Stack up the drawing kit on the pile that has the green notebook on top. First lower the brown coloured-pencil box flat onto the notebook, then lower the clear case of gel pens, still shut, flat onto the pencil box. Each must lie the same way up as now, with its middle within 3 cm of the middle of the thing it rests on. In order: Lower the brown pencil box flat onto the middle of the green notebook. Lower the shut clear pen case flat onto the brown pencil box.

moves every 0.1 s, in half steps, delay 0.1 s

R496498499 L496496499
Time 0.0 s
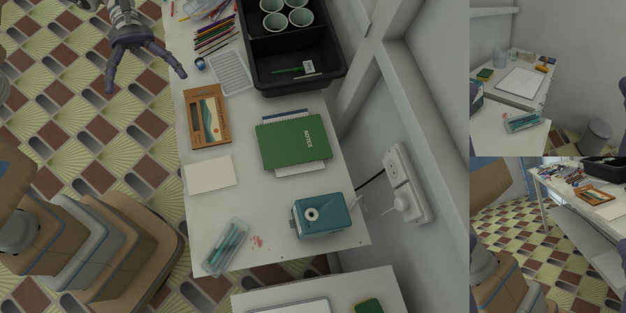C568 R383664219513519597596521483126t500426646i500574647e318637159 L447631345537507408411473462126t500575646i500426647e367597409

Lt500502499i500498499
Lt500510494i500490495
Lt500519488i500480489
Lt500523483i500476484
Lt500518485i500481486
Lt500509491
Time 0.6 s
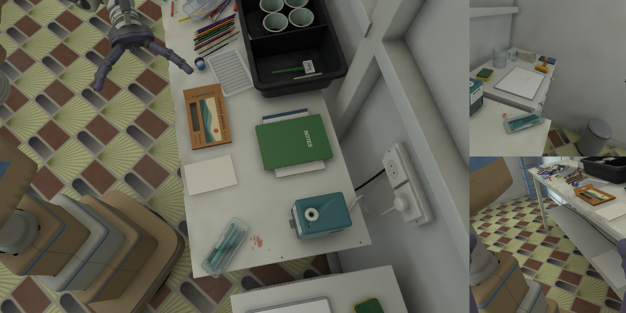C568 R383664219513519597596521483126t500426646i500574647e318637159 L447631345537507408411473462126t500596632i500406635e367597409

hold
hold
L498498502t500499501i500501500
L504506513506502501500t500488511i500513509
L510514524514502502500i500513508
L513518530522504503500t500487510i500512508
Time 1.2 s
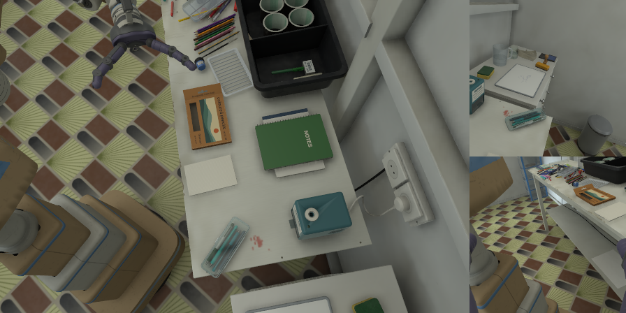C568 R383664219513519597596521483126t500426646i500574647e318637159 L448632347537510408411474462126t500595633i500406634e368597409

L515518533530508505500t500493505i500508505
L515516533536510506500t500493504i500506504
L515518533538508504500t500499500i500501500
L517518535536508504500t500493503i500512505e545450473
L517518535536508504500t500498502i500502502e554446464
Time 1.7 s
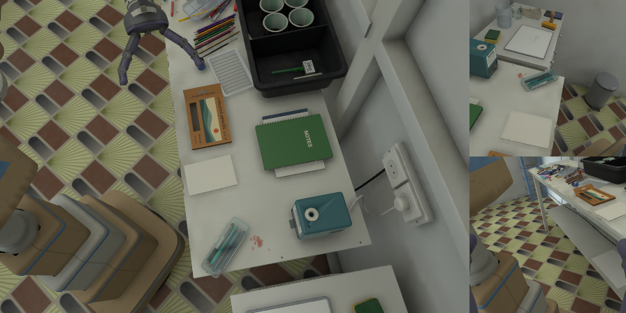C568 R383664219513519597596521483126t500426646i500574647e318637159 L453639358528541413409482462126t500583640i500418642e377585403

L517518533536508504500t500494503i500512505e557448458
L515520533538510502500t500483506i500528508e560452453
L515518533536510500500t500501500i500497499e558458451
L515518533536508500500t500506498e559464449
L515518533536508502500e557470448
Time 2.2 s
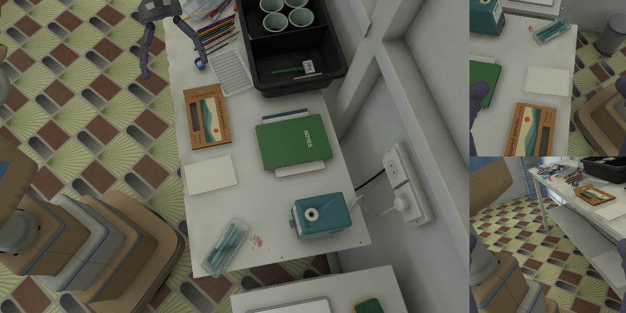C568 R383664219513519597596521483126t500426646i500574647e317637159 L459646367521568430406493466126t500578644i500427646e393573391

L515518533535508499500e553478450
L513518530527506498500e546490463
L510516526516504499500i500499499e536504479
L505508517508502499500e522506491
Le509504495
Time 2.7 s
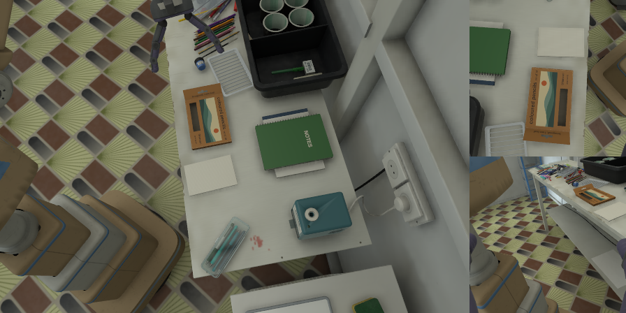C568 R383664219513519597596521483126t500426646i500574647e317637159 L463651374517581445405500470126t500581642i500420643e402570383

hold
hold
hold
hold
L494496499
L494494499
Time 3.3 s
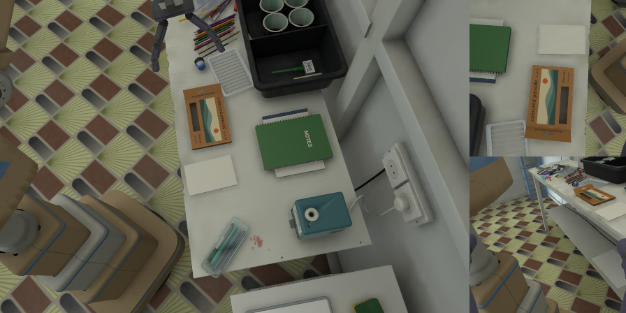C568 R383664219513519597596521483126t500426646i500574647e317637159 L462651375517582445405500470126t500581642i500419643e403570383

L494494499
hold
hold
hold
R496502499 L496502499
R496510499e507518505 L496510499e504514499
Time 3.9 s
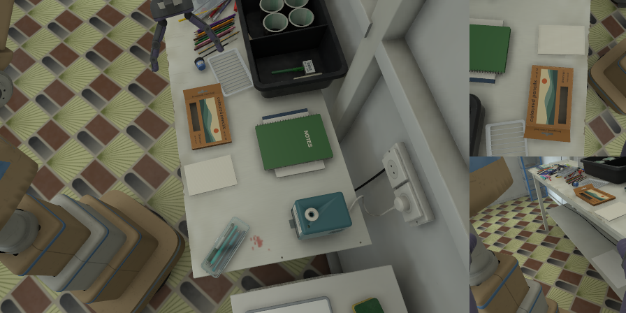C568 R383664219513519597596521483126t500426646i500574647e317637159 L462651375517582445405500470126t500581642i500419643e403570383

R496522501e509534506 L496520499e505528497
R498532502e507544505 L498530500e503538496
R498540500e507546505 L498538500e504542499
R496548499e509548506 L496548499e508546499
R496546501e509546506 L496546499e509544497
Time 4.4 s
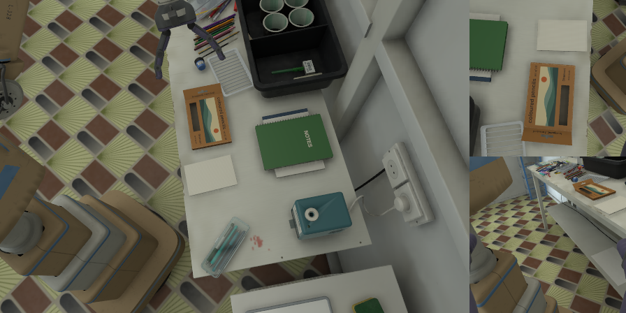C568 R383674219513519597596522483126t500426646i500574647e319649160 L462661375517582445405500470126t500581642i500419643e404580382

R496540499e508544503 L496540499e507542497
R496538499e506544503 L496538499e504542499
R496540499e506544503 L496538499e504542499
R496538501e506542501 L496536499e504542499
R498534502e504540501 L498532500e502540498
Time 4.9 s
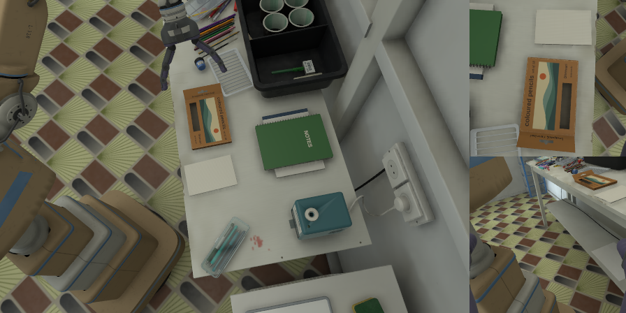C568 R383686219513519597596521483126t500426646i500574647e319661161 L462673375517582445405500470126t500581642i500419643e405591382

R498536502e506542501 L498536500e502540498
R496536499e506544501 L496536499e505542497
R496538499e506544501 L496536499e505542497
R496542499e506546501 L496540499e505544497
R498536500e504544501 L496538499e502542498
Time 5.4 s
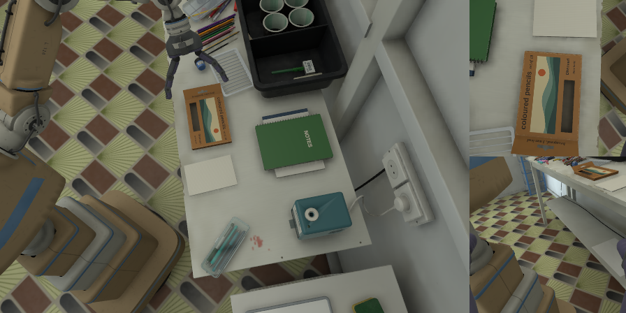C568 R383697219513519597596521483126t500426646i500574647e320674161 L462684375517582445405500470126t500581642i500419643e405602381

R498536502e504544501 L498536500e502542498
R496540501e504546501 L498538500e505542497
R496540499e506548501 L496540499e507544497
R496538499e506548501 L496538499e505544497
R496540499e504546501 L498538500e505542497
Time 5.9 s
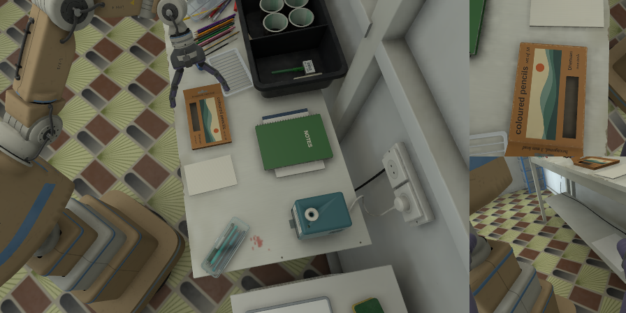C568 R383708219513519597596521483126t500426646i500574647e320687161 L462695375517582445405500470126t500581642i500419643e406614381

R496538501e504544501 L498536500e505540497
R498536502e504544501 L496534499e505540497
R498532502e504544499 L496532499e503540496
R496524499e503542496 L496524499e498538498
R496514499e500528498 L496514499e498526498
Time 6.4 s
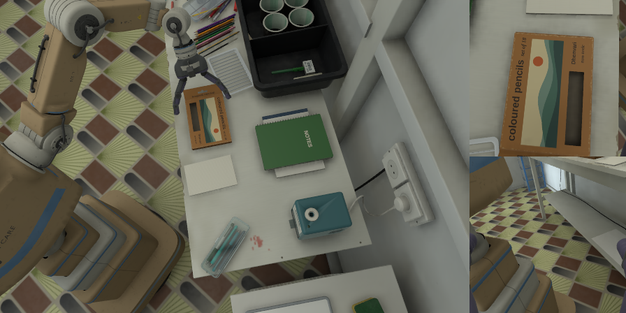C568 R383717219513519597596521483126t500426646i500574647e320696161 L462704375517582445405500470126t500581642i500419643e406622380

hold
hold
hold
hold
L498498500
L498500500
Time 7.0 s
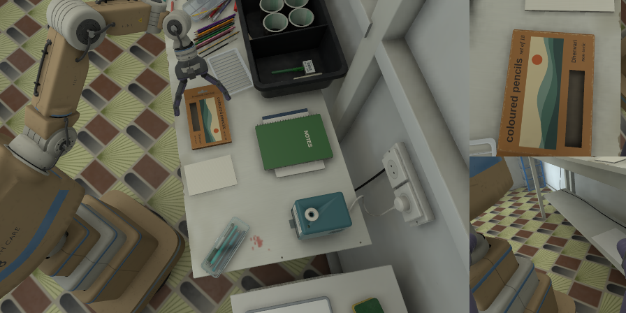C568 R383718219513519597596521483126t500426646i500574647e320700160 L462706375517582445405500470126t500581642i500419643e406625380

L498514500
L498534500e530518493
L498554500500498500500e542528490
L498568500e548538493
L498562498
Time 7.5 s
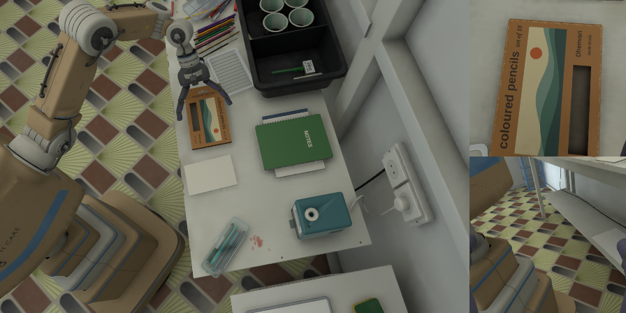C568 R383718219513519597596521483126t500426646i500574647e320700160 L462717375518582445405500469126t500581642i500419643e414631379

L496544499
L496530499
L496522499
L498510500
hold
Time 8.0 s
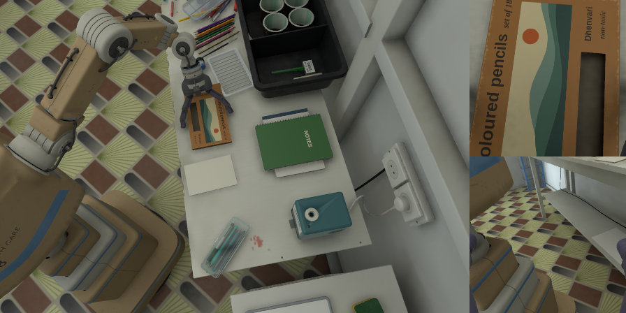C568 R383718219513519597596521483126t500426646i500574647e320700160 L462726375518582445405500469126t500581642i500419643e417636380

hold
hold
Lt500493504i500511504
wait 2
Lt500496501
L496498497
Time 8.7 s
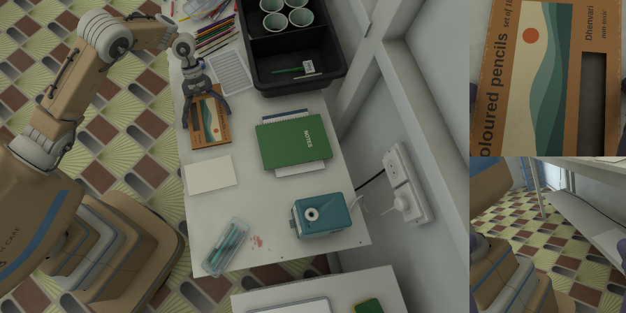C568 R383718219513519597596521483126t500426646i500574647e320700160 L462726375518582445405500469126t500576646i500428646e417635380

Lt500496501
Lt500496501
L498496500i500506502
L498488500t500493502i500512503
L498474500t500494502
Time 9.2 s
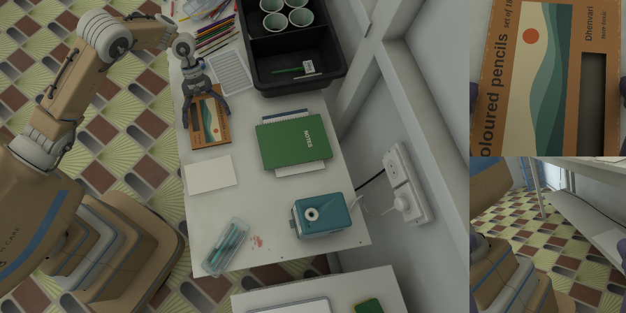C568 R383718219513519597596521483126t500426646i500574647e320700160 L462725374518582445405500469126t500572646i500430646e417635380

R496498499 L498456500t500493502
L496444499
L496448499
L498460498t500494502
L498476500t500495502i500508502
